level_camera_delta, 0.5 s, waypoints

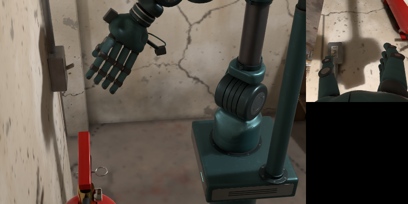R -129 680 1039, -64 75 -18, 18 -9 -98, 126, tips 0 -76 145, 35 74 147, 12 74 147, -12 74 147, -35 74 147. Camera 1944, 0 61 80, 100 0 0

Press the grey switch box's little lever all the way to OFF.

R462518512507503519500
